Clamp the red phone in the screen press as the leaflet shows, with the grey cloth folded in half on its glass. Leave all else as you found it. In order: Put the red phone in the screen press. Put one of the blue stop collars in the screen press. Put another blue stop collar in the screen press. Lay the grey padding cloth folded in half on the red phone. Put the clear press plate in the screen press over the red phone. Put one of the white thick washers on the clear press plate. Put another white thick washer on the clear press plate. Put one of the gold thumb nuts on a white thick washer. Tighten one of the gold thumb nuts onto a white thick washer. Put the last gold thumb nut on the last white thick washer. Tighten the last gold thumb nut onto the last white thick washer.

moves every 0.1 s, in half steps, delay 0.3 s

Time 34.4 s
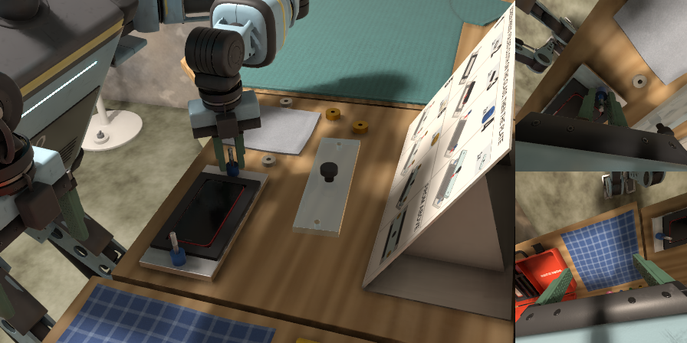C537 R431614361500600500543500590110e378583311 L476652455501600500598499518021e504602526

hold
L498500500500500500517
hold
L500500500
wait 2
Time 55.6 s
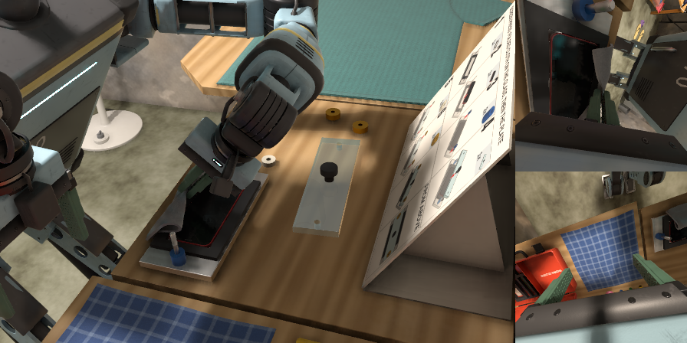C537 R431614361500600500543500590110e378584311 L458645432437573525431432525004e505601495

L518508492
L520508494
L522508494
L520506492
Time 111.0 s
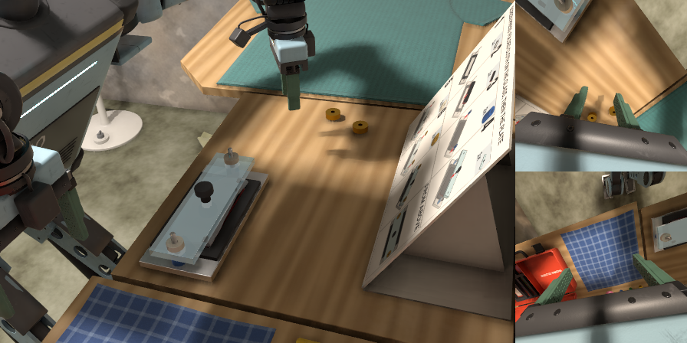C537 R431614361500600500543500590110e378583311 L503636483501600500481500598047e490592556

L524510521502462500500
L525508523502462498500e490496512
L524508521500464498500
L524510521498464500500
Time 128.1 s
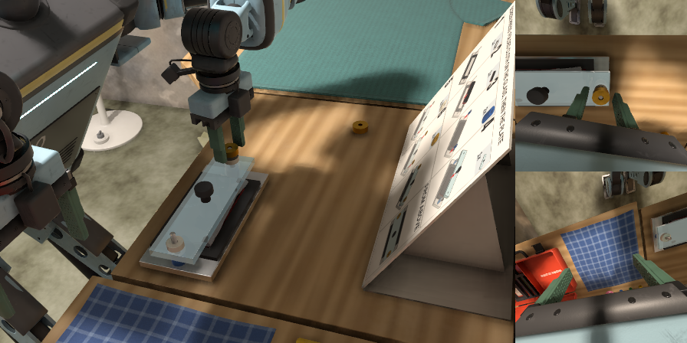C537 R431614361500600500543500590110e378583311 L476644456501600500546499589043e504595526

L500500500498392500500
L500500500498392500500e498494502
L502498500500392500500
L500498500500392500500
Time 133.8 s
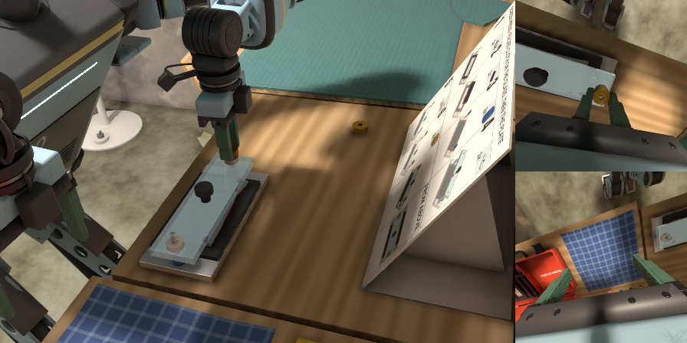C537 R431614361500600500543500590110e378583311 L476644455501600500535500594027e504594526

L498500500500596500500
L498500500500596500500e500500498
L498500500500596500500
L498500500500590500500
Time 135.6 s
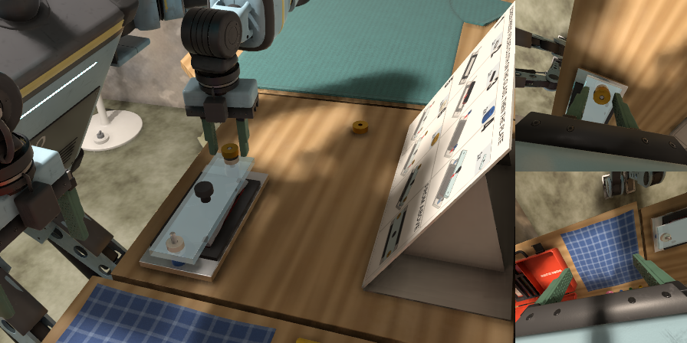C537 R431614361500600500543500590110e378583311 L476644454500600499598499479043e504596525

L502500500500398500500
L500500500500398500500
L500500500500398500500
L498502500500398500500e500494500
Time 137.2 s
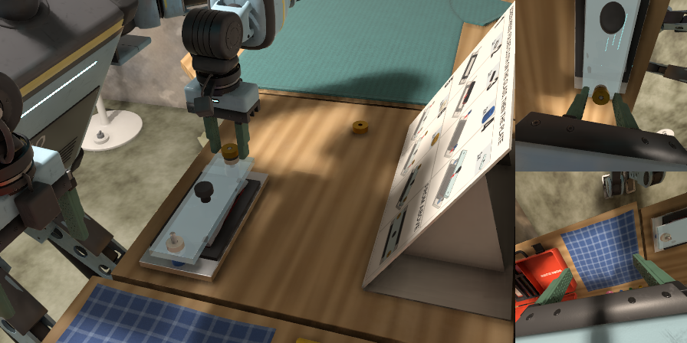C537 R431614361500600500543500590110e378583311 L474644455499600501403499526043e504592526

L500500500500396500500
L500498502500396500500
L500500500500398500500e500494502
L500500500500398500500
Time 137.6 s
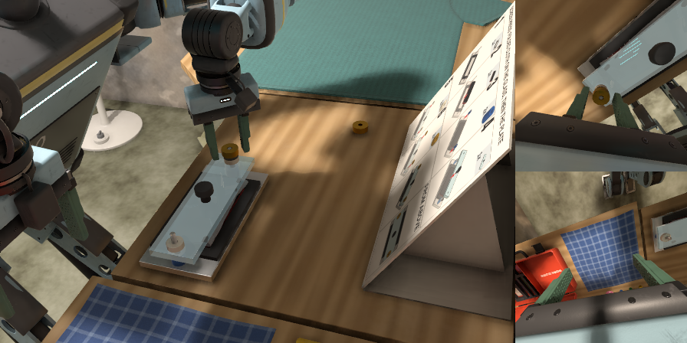C537 R431614361500600500543500590110e378583311 L474644454499600501408500460043e504592526

L500500500500398500500
L500500500500398500500e500494500
L500500500500398500500
L500500500500398500500
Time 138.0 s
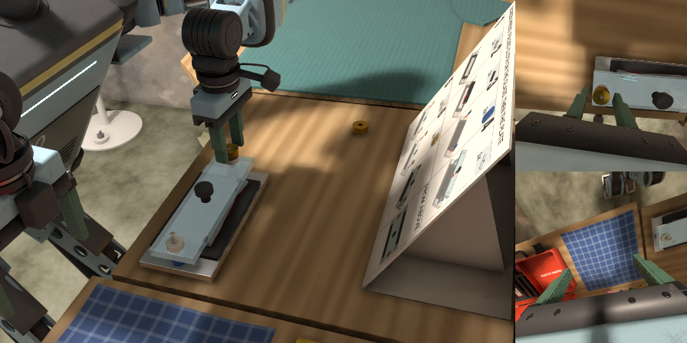C537 R431614361500600500543500590110e378583311 L475644453499600500462499407043e504591526

L500500500500398500500e500494502
L500500500500404500500
L500500500500440500500
L500500500500478500500
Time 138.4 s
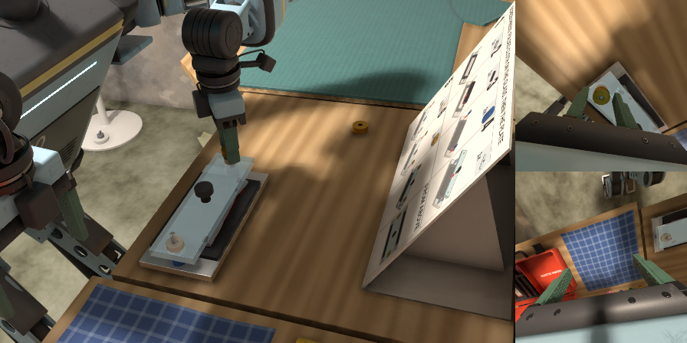C537 R431614361500600500543500590110e378583311 L476644454499600499537499407043e504590526

hold
hold
L500500500500502500495
hold
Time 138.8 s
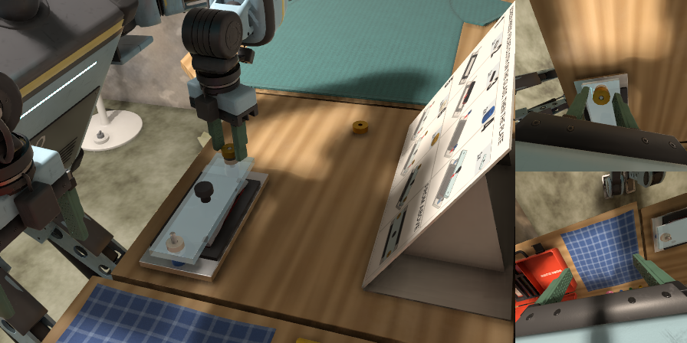C537 R431614361500600500543500590110e378583311 L476644454500600499575499433043e504589526

L500500500500500500495
hold
L500500500500500500495
hold
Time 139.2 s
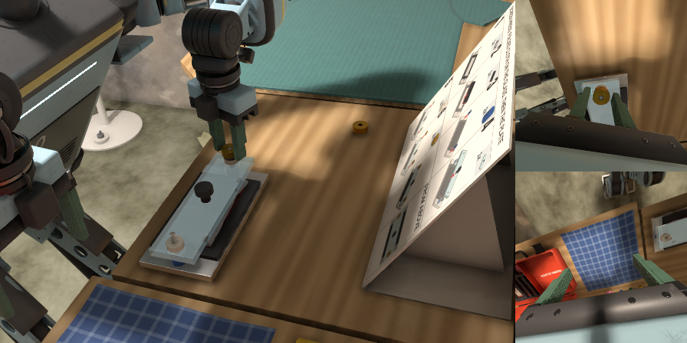C537 R431614361500600500543500590110e378583311 L476644454500600499574499433034e504589526

L500500500500500500495
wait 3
L500500500500534500500
L500500500500568500500
L500500500500580500500e500500500
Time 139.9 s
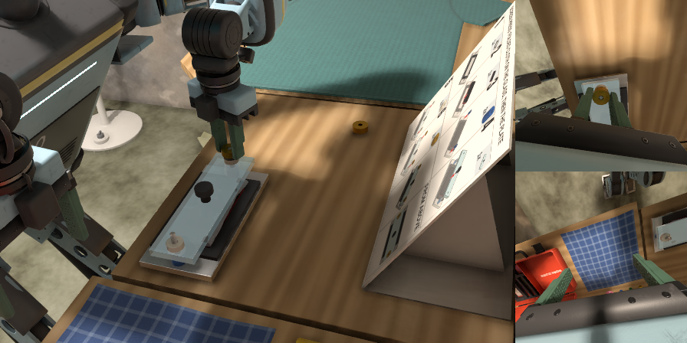C537 R431614361500600500543500590110e378583311 L476644454500600499574499433029e504589526

L500500500500580500500
L500500500500582500500
L500500500500582500500
L500500500500582500500e500498500
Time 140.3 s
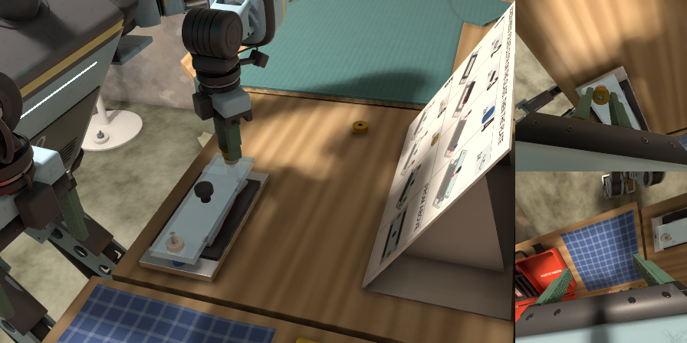C537 R431614361500600500543500590110e378583311 L476644454500600499543499410029e504590526

L500500502500576500500
L498500502500548500500
hold
hold
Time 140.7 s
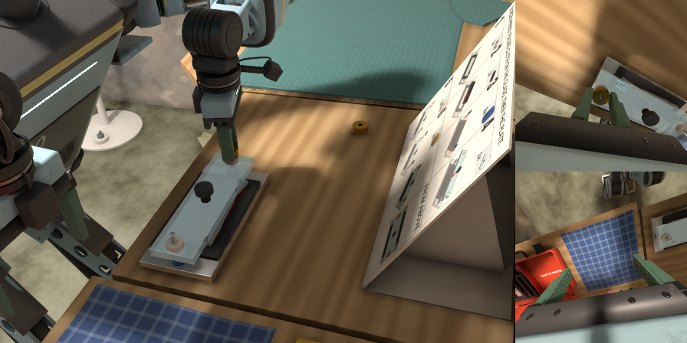C537 R431614361500600500543500590110e378583311 L475644453499600499476499403029e504591526

hold
L500500502500532500500
L500500502500566500500
L500500502500580500500
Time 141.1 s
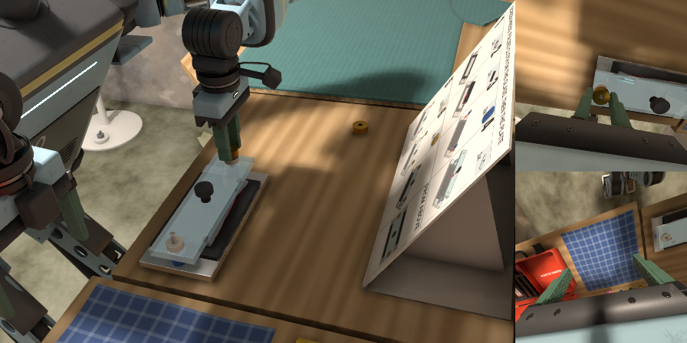C537 R431614361500600500543500590110e378583311 L475644453499600499462499407029e504591526

L500500500500582500500e500496500
L500500502502582500500
L500500502500582500500
L500500502500582500500
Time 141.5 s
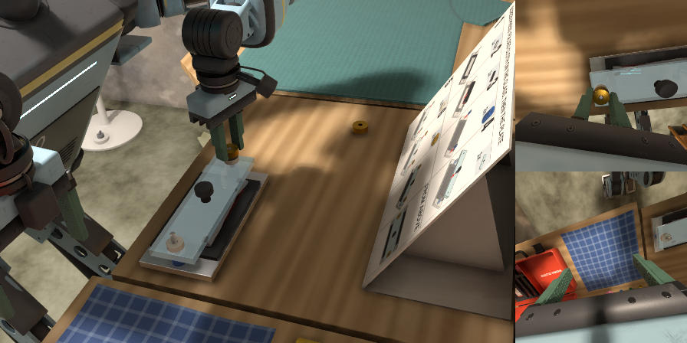C537 R431614361500600500543500590110e378583311 L475644453499600500430499429029e504592526

L500500502500576500500
L500500502500546500500
L500500502502516500500
hold
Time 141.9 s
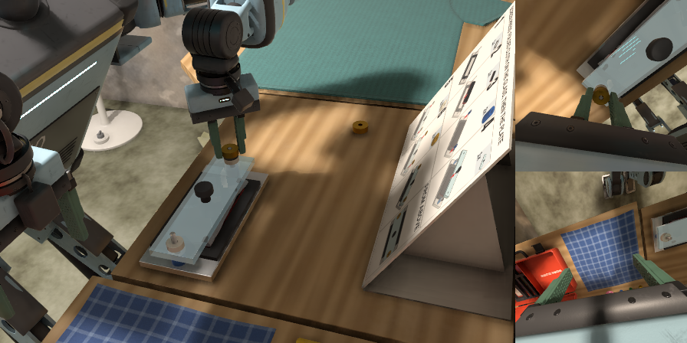C537 R431614361500600500543500590110e378583311 L474644454499600500402499483029e504592526

hold
L500500502500536500500e500496502
L500500502500574500500
L500500500500588500500
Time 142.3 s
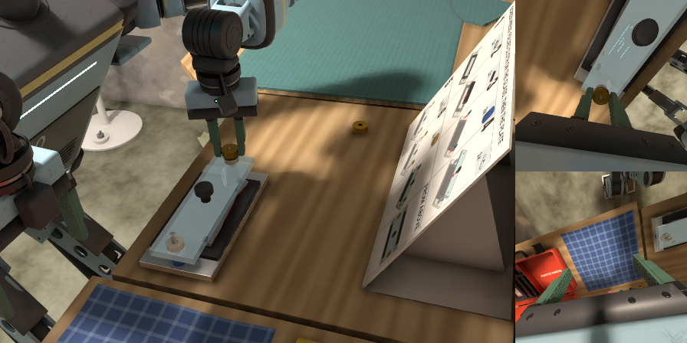C537 R431614361500600500543500590110e378583311 L474644454499600501400499504029e504593526

L500500500500588500500e500500500
L500500500500588500500
L500500500500588500500
L500500500500588500500
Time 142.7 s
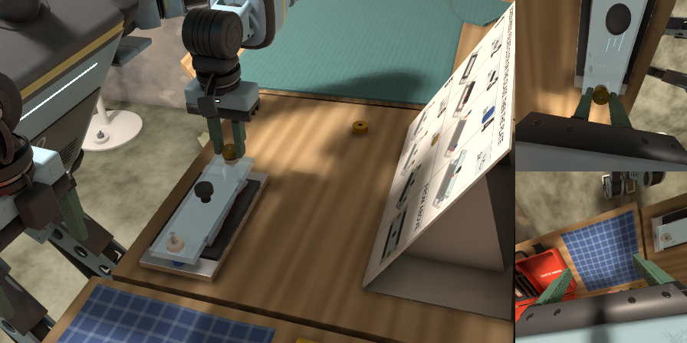C537 R431614361500600500543500590110e378583311 L474644455500600501411499545029e504593526

L500500500500588500500e500500500
L500502502500590500500
L500502502500582500500
L500502502500552500500
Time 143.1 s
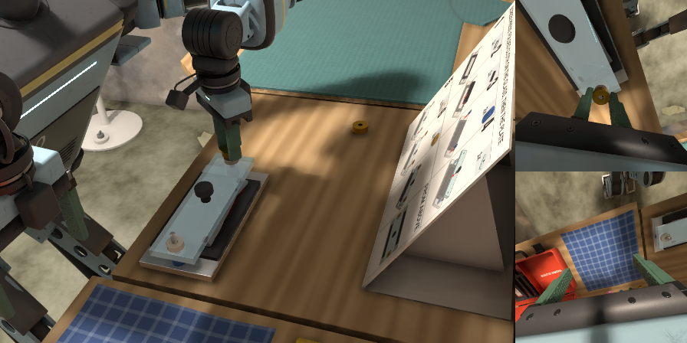C537 R431614361500600500543500590110e378583311 L475644455500600501457499590029e504594526

hold
hold
hold
L500500502500536500500e500498502
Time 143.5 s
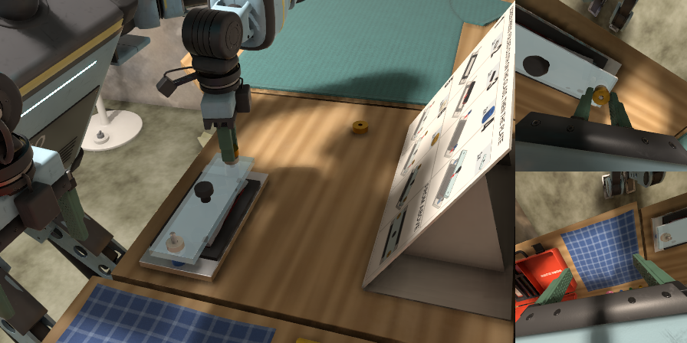C537 R431614361500600500543500590110e378583311 L475644456501600501511499599029e504594526

L500500502500574500500
L500500502500588500500
L500500502500588500500e500500502
L500500502500588500500
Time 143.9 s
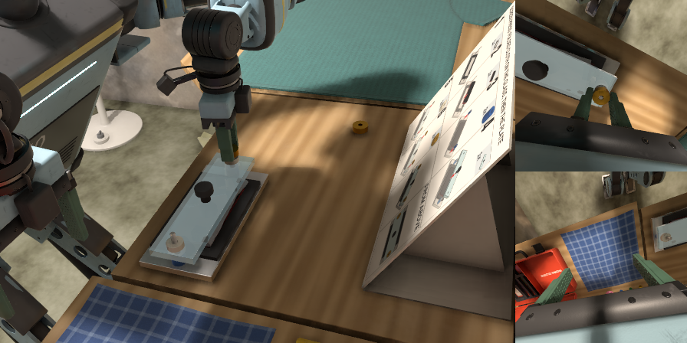C537 R431614361500600500543500590110e378583311 L475644456501600501522499597029e504594526

L500500500500588500500
L500500500500590500500e500500500
L500500500500590500500
L500500500500588500500
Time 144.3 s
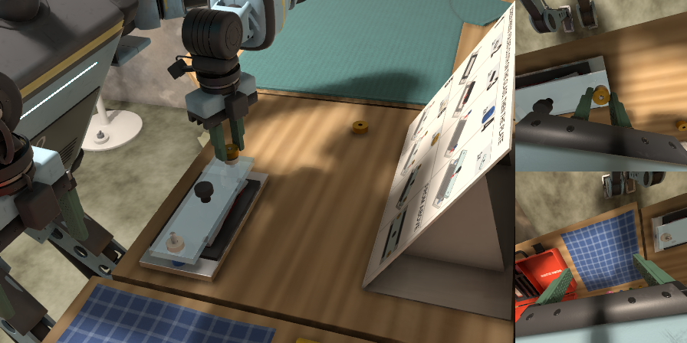C537 R431614361500600500543500590110e378583311 L476644455501600500582499557029e504595526

L500500500500582500500
L500500500500552500500
hold
Le500492500
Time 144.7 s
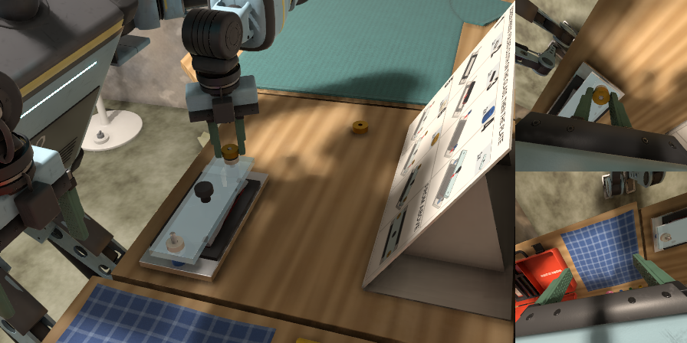C537 R431614361500600500543500590110e378583311 L476644455501600499600499495029e504596526

L500500500500500500500
hold
L500500500500500500515
L500500500500500500514
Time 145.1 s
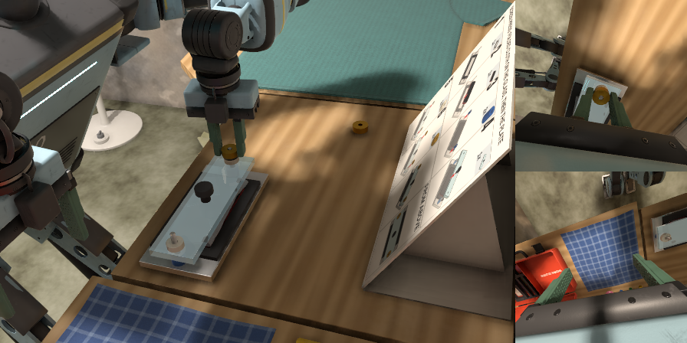C537 R431614361500600500543500590110e378583311 L476644454501600499598499479029e504595526

hold
hold
hold
hold
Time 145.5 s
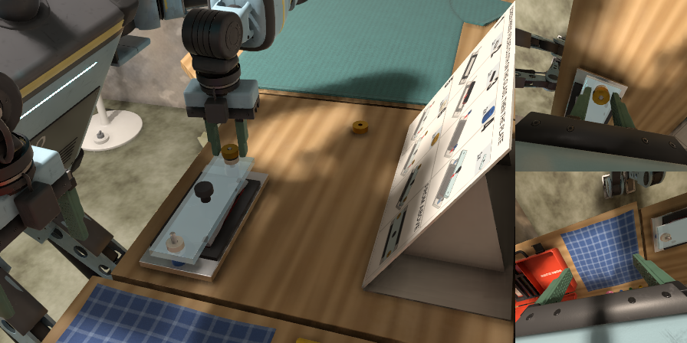C537 R431614361500600500543500590110e378583311 L476644454501600499598499479042e504595526

L500500500500458500500
L500500500500414500500
L498500500500398500500
L498500500500398500500e500494500
L500500500500398500500
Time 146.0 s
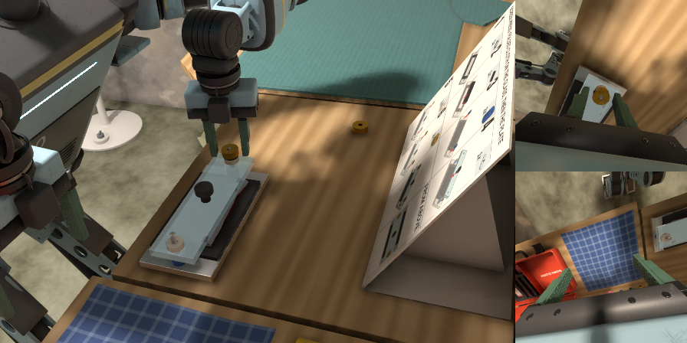C537 R431614361500600500543500590110e378583311 L476644455501600499600499501043e504595526

L500500500500398500500
L500500500500398500500e500494500
L500500500500398500500
L500500500500398500500
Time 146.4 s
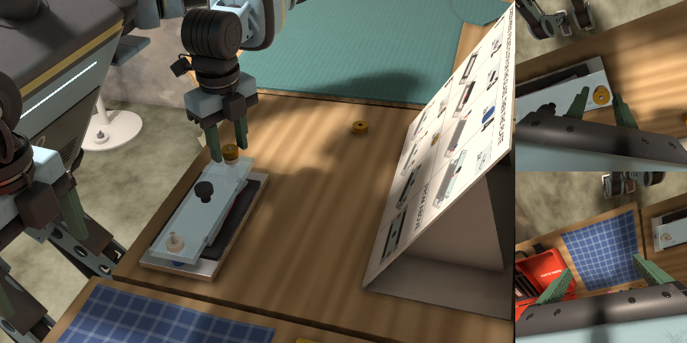C537 R431614361500600500543500590110e378583311 L476644455501600500565499576043e504595526

L500500500500396500500e500496500
L500502500500396500500
L500502500500398500500
L500500500500398500500e500496502
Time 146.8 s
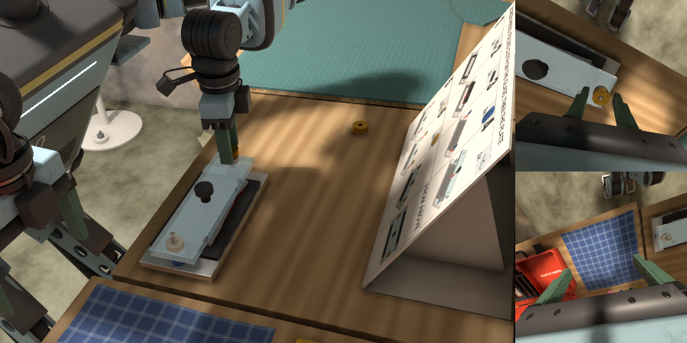C537 R431614361500600500543500590110e378583311 L475644456501600501503499600043e504594526

L500498500500398500500
L500500500500398498500
L500500500500398498500e502494504
L500500500498398500500
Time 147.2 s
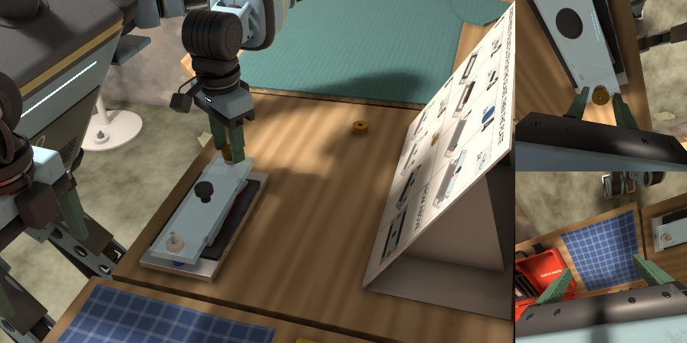C537 R431614361500600500543500590110e378583311 L474644455500600501433499574043e504594526

L500500500500396500500
L500500500500396500500e500492502
L500500500500398500500
L500498500500398500500
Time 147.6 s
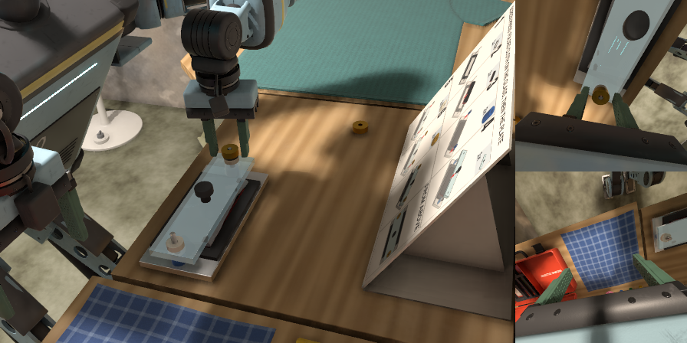C537 R431614361500600500543500590110e378583311 L474644454500600501400500507043e504593526

L500500500500396500500
L502500500500398500500e500496502
L500500500500398500500
L500500500500398500500
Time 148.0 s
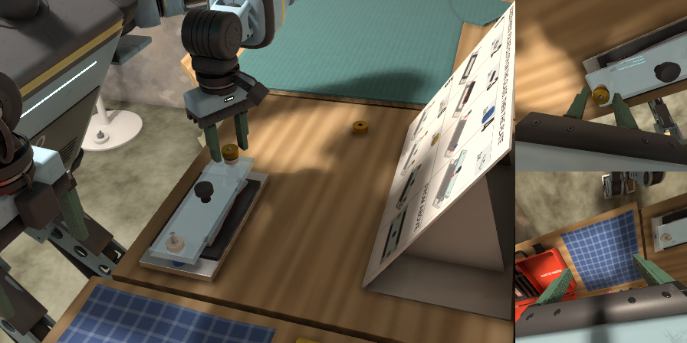C537 R431614361500600500543500590110e378583311 L474644454499600500424499435043e504592526

L500500500500398500500e500496502
L500500500500398500500
L500500500500398500500
L500500500500398500500e500494500
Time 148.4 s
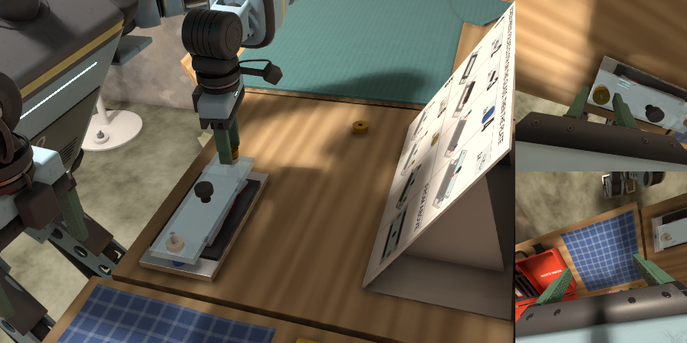C537 R431614361500600500543500590110e378583311 L475644453499600499490499401043e504591526

L500500500500404500500
L500500500500440500500
L500500500500478500500
hold
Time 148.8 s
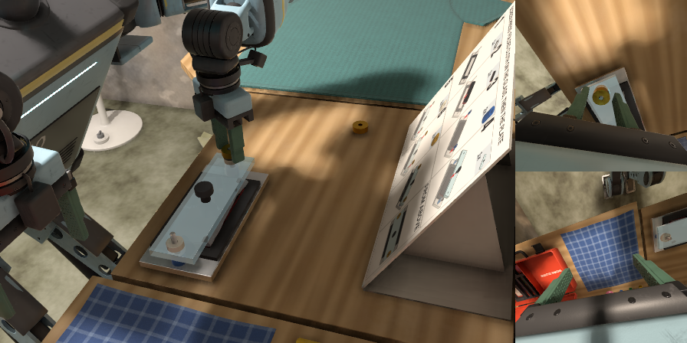C537 R431614361500600500543500590110e378583311 L476644454500600499568499426043e504590526

hold
L500500500500500500495
hold
L500500500500500500495
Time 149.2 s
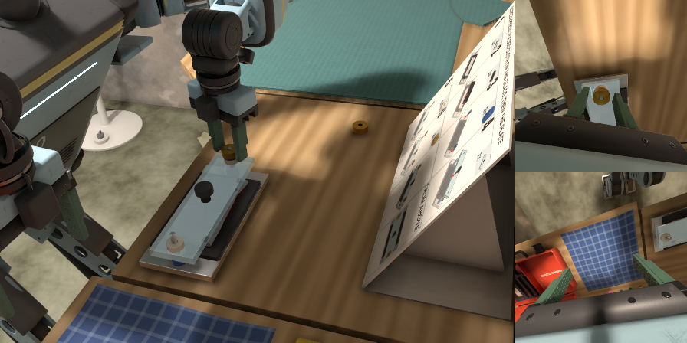C537 R431614361500600500543500590110e378583311 L476644454500600499575499433043e504590526

hold
L500500500500502500495
hold
L500500500500500500495
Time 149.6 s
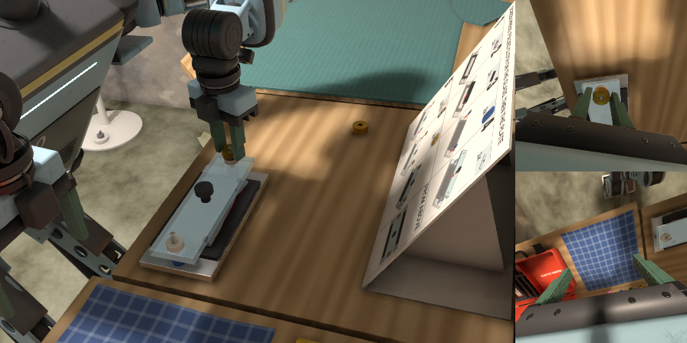C537 R431614361500600500543500590110e378583311 L476644454500600499575499433033e504590526

hold
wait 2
L500500500500542500500
L500500500500586500500e500498502
L500500500500602500500
